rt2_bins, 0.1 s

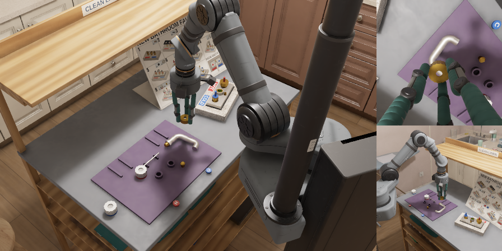R 486 227 136, 0 1 -100, -88 -47 0, 34. Base. Camera -472 540 1072, 68 -23 -70, -32 -95 0

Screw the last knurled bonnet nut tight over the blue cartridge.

0 143 110 129 128 129 142 211 128 128 128
